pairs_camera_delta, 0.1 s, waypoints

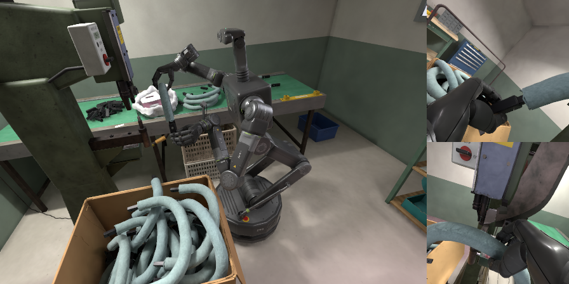R -250 -265 995, -20 97 13, -96 -17 -24, 28, tips 16 24 124, 21 67 125, 4 67 125, -13 68 121, -28 90 109. L -178 -30 903, -96 23 -12, -21 -38 90, 17, tips 15 -28 125, 22 -58 126, 5 -61 125, -12 -65 121, -28 -56 110. Base. Camera 1494, -7 -82 -57

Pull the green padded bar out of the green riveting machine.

R: position x=+1 y=-1 z=+0 rotation rx=+0.0 ry=+0.1 rz=+0.0 grip=-15 thumb thumb_x=+1 thumb_y=+11 thumb_z=-2 index index_x=+0 index_y=-6 index_z=-1 middle middle_x=+0 middle_y=-3 middle_z=-1 ring ring_x=+0 ring_y=-1 ring_z=+0 little little_x=+0 little_y=+0 little_z=+0 | L: position x=+0 y=+0 z=+0 rotation rx=+1.3 ry=-0.4 rz=+0.1 grip=+7 thumb thumb_x=+1 thumb_y=+4 thumb_z=+0 index index_x=+0 index_y=-7 index_z=-1 middle middle_x=+0 middle_y=-5 middle_z=+0 ring ring_x=+0 ring_y=-6 ring_z=+0 little little_x=+0 little_y=-6 little_z=+0 | base forward=+0 left=+0 turn_left=+0.0
